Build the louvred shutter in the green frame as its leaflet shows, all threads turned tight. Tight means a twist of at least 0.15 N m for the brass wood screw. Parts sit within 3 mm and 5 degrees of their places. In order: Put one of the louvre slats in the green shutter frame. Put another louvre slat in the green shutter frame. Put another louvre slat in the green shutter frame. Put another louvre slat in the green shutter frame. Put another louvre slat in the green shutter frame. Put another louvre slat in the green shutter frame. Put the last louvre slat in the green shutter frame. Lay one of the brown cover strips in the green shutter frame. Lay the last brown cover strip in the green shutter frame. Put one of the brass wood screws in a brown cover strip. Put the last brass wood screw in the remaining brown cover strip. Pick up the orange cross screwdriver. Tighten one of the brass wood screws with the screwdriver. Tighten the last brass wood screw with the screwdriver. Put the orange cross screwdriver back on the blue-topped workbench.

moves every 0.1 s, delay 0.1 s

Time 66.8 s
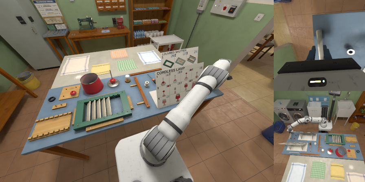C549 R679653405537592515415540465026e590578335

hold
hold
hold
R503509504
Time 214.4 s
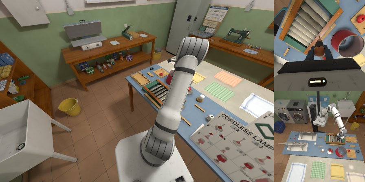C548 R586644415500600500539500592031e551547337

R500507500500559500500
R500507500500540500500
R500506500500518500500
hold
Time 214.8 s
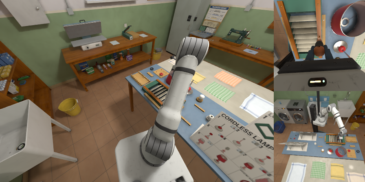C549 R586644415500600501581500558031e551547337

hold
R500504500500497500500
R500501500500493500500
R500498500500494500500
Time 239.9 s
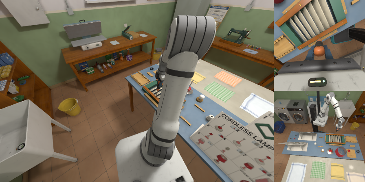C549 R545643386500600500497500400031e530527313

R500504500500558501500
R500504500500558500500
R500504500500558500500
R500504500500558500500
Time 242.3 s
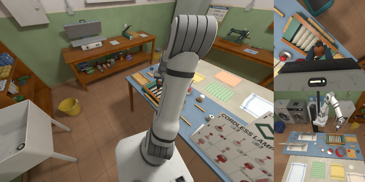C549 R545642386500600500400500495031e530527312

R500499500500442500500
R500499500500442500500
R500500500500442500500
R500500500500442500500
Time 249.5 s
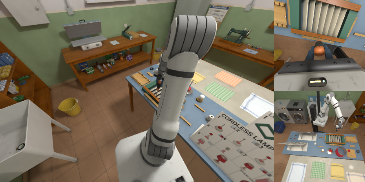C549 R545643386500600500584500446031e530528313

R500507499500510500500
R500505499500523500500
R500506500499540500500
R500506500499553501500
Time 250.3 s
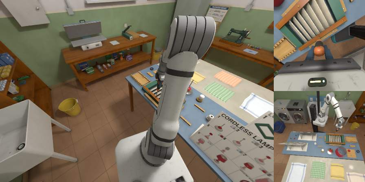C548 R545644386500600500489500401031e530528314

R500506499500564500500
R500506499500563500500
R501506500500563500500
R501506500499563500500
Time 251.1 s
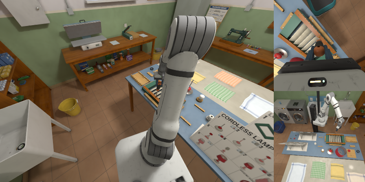C548 R545644386499600501403499525031e530528314

R500506500499563500500
R500506500499564500500
R500506499499564500500
R500506499499563500500
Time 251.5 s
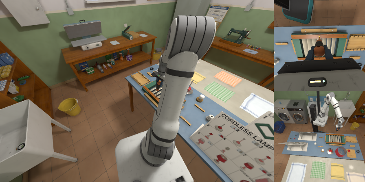C549 R545644386499600501455499590031e530528314

R500506499499563500500
R500506500499563500500
R500506500499564500500
R500506500499560500500
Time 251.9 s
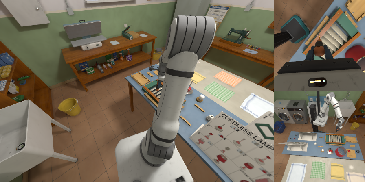C549 R545644387500600501538499593031e530528314

R500506499499540500500
hold
hold
hold
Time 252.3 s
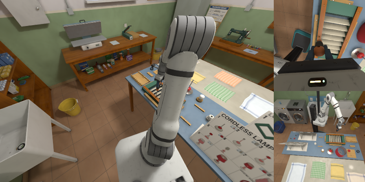C549 R545644387500600501566499575031e530528314

R500503499499497500500
R500500499499493500500
R500498499499494500500
R500495499499494500500
R500495499499477500500
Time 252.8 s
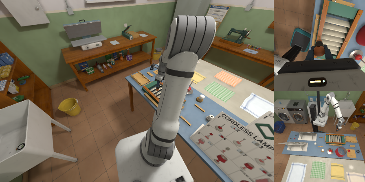C549 R545643386500600501561499579031e530527313

R500497499499457500500
R500500500500445500500
R500500500500443500500
R500499499500443500500
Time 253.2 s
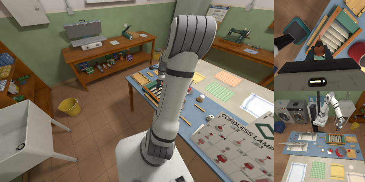C549 R545643386500600500506500600031e530527313

R500499499500443500500
R501500499500443500500
R501500500499443500500
R501500500499443500500
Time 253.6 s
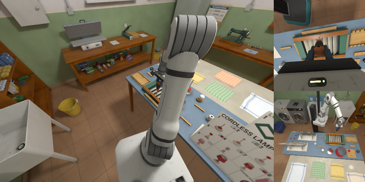C549 R545643386500600500433500574031e530527313

R500500500500442500500
R501500500500442500500
R501499500500443500500
R501499500500443500500
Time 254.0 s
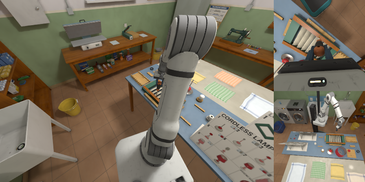C549 R545643386500600500400500503031e530527313

R500500500500443500500
R500500500500442500500
R500500500500442500500
R500499501500443500500
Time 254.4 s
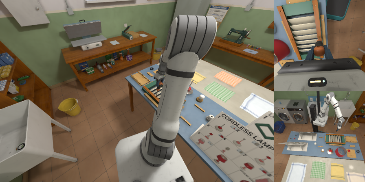C549 R545643386500600500429500430031e530527313

R500499500500443500500
R500500500500442500500
R500500500500442500500
R500500501500443500500
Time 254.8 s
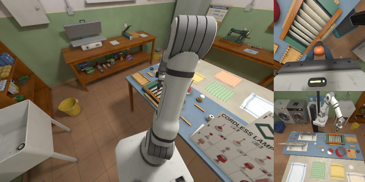C549 R545643386500600500501500400031e530527313

R500499501500443500500
R500500500500443500500
R500500500500446500500
R500503500500466500500
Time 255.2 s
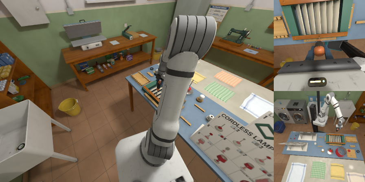C549 R545643386500600500572500431031e530528313

R500505500500490500500
R500506500500511500500
R500505499500524500500
R500506499500539500500
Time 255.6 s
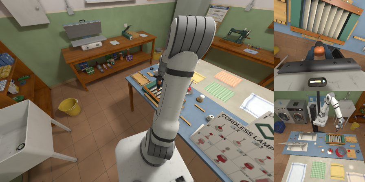C549 R545644387500600500579500438031e530528314

R500506499500553500500
R500506500499561500500
R500506500499563500500
R500506499500563500500
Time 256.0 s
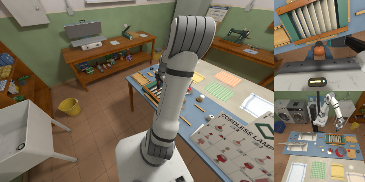C549 R545644387500600500520500402031e530528315

R500506499500563500500
R501506499500563500500
R501506500500564500500
R500506499500564500500
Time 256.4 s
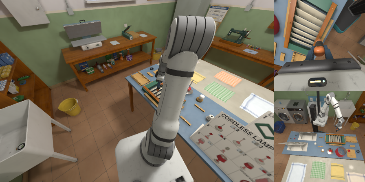C549 R545644386500600500440500420031e530528314

R500506499500564500500
R500506499499563500500
R500506500499563500500
R500506500499563500500
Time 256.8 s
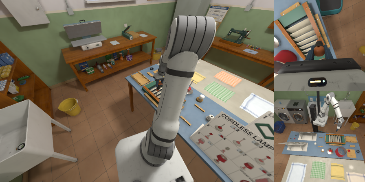C549 R545644386499600500400499493031e530528314

R500506499499563500500
R500506499499564500500
R500506499499564500500
R500506499499563500500
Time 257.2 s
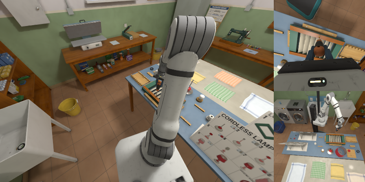C549 R545644386499600501430499571031e530528314

R500506499499563500500
R500506500499563500500
R500506500499564500500
R500506500499564500500
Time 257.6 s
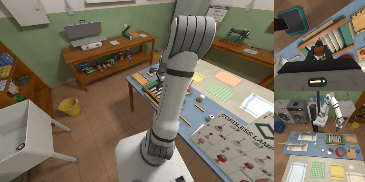C549 R545644387500600501507499600031e530528314

R500506499499559500500
R500506499499539500500
R500506499499518500500
hold
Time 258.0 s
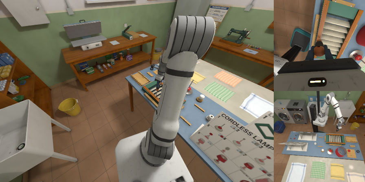C549 R545644387500600501566499575031e530528314

hold
R500503499499497500500
R500500499499492500500
R500498499499493500500
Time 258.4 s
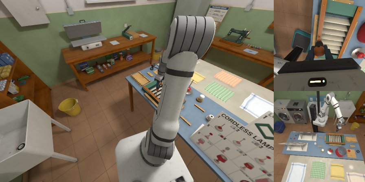C549 R545644386500600501564499577031e530528314

R500495499499494500500
R500495498499478500500
R500497499499457500500
R500500500500445500500
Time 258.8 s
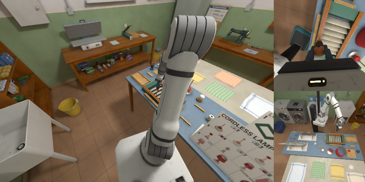C549 R545643386500600500544500590031e530527313

R500500500500443500500
R500500499500443500500
R500499499500443500500
R501499500500443500500
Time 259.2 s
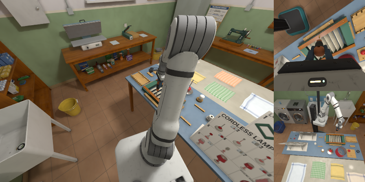C549 R545643386500600500467500594031e530527313

R501500500500442500500
R501500500499442500500
R500500500499443500500
R500499500500443500500
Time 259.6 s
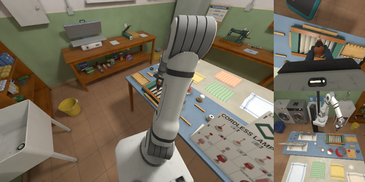C549 R545643386500600499409500541031e530527313

R500500500500443500500
R501500500500442500500
R501500500500442500500
R500499500500443500500
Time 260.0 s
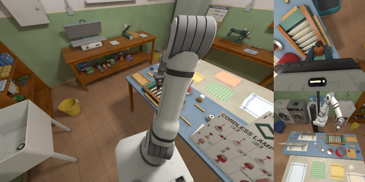C549 R545643386500600500407500463031e530527313

R500499500500443500500
R500499500500443500500
R500500501500442500500
R500500500500442500500
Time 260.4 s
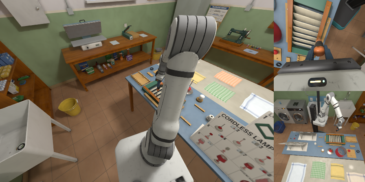C549 R545643386500600500462500408031e530527313

R500500500500443500500
R500500500500443500500
R500500501500443500500
R500499500500442500500
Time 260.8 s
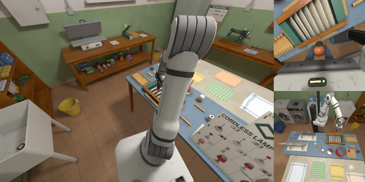C549 R545643386500600500540500408031e530528313

R500500500500446500500
R500503500500467500500
R500506500500491500500
R500506500500510500500
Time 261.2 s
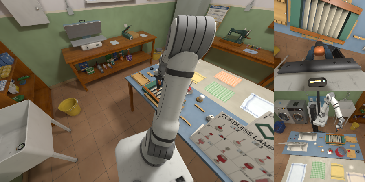C549 R545644386500600500584500446031e530528314

R500505499500523500500
R500506499500539500500
R500506500499553500500
R500506500499561500500
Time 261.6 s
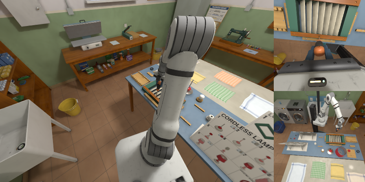C548 R545644387500600500558500419031e530528315

R500506500500563500500
R500506499500563500500
R500506499500563500500
R500506500500564500500
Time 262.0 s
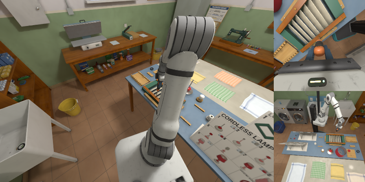C548 R545644386500600500478500402031e530528315

R501506499500564500500
R501506499500563500500
R501506499500563500500
R500506500499563500500
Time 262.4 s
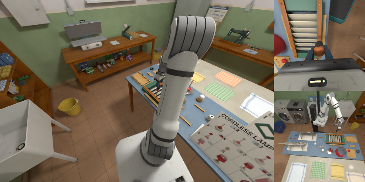C549 R545644386499600500412500453031e530528314

R500506500499562500500
R500506500499562499500
R500506499499562499500
R500506499499562500500
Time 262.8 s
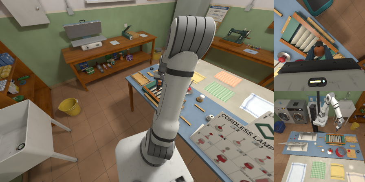C549 R545644386499600500407499536031e530528314

R501506499499562500500
R500506499499562500500
R500506499499562499500
R500506499499562500500
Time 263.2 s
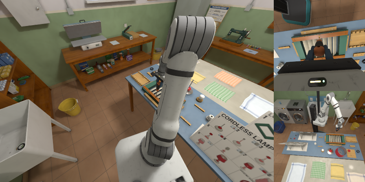C549 R545644386499600501466499594031e530528314

R500506499499562500500
R500506499499562500500
R500506499499558500500
R500506499499539500500
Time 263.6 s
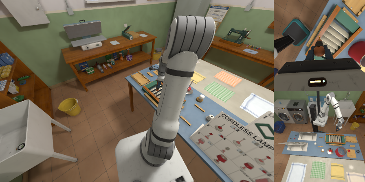C549 R545645386500600501548499588031e530528314

hold
hold
hold
R500503499499499500500
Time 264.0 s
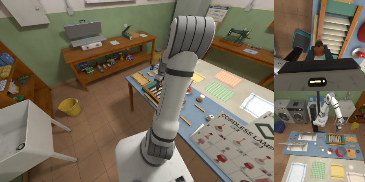C549 R545645387500600501567499574031e530528314

R500500499499498500500
R500498499
R500495499499496500500
R500495499499477500500
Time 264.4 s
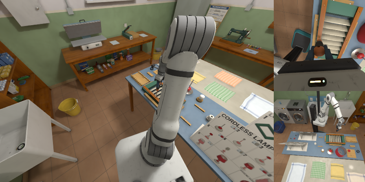C549 R545644386500600500565500576031e530528313

R500497499499456500500
R500500500500445500500
R500500500500443500500
R500499499500442500500
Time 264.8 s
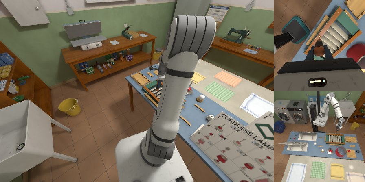C549 R545643386500600500502500600031e530528313

R500499499499442500500
R501500500499442500500
R501500500500442500500
R501500500500442501500
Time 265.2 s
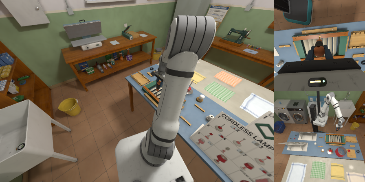C549 R545643386500600500428500570031e530528313

R500499499500442500500
R500500500500442500500
R500500500500441500500
R501500500500442500500
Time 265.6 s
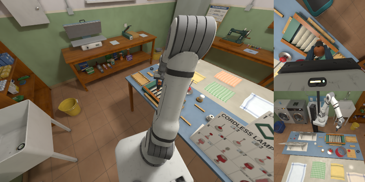C549 R545643386500600500400500496031e530528313

R501499500500442500500
R500499500500442500500
R500500500500442500500
R500500501500442500500
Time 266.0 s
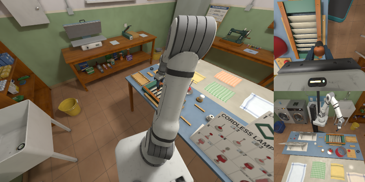C549 R545643386500600500434500425031e530528313

R500500501500442500500
R500499501500442500500
R500500500500442500500
R500500500500442500500
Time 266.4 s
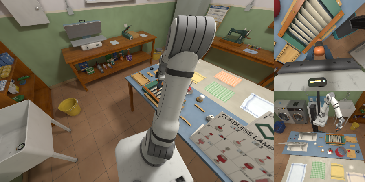C549 R545643386500600500510500400031e530528314

R500500500500441500500
R499499500500441500500
R499500500500446500500
R500503500500467500500
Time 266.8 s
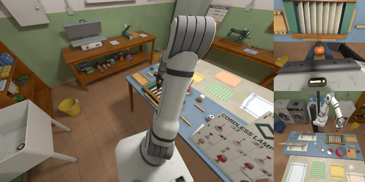C549 R545643386500600500578500438031e530528314

R500506500500490500500
R500506500500510500500
R500505499500523500500
R500506499500538501500
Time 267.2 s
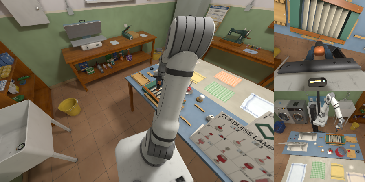C549 R545645387500600500576500435031e530528315

R501506499500549501500
R500506500500555500500
R500506500499557500500
R500506500500557500500
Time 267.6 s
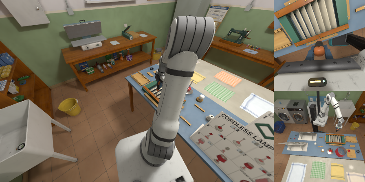C548 R545645387500600500515500401031e530528315

R501506499500557500500
R500506499500557500500
R500506500500557500500
R500506500499557500500
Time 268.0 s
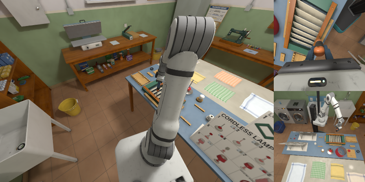C549 R545645386500600500441500420031e530528315

R500506500500557500500
R500506499500557500500
R500506499500557500500
R501506500499557500500
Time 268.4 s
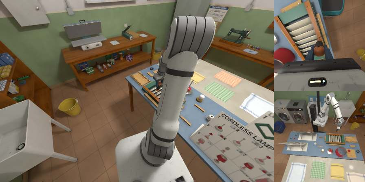C548 R545645386500600501401500485031e530528314

R501506500499557500500
R500506499499557500500
R500506499499553499500
R500506499499535499500
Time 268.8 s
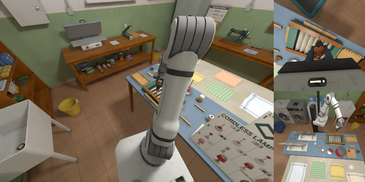C549 R545645386499600501418499557031e530528315

R501506499499515500500
R501506499
hold
hold
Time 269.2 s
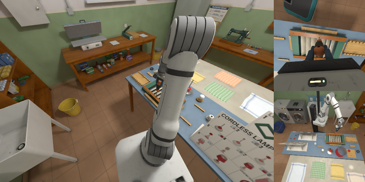C549 R545645386499600501426499567031e530528315

R500506499499511499500
R500506499499522499500
R500506499499528500500
R501506499499529500500
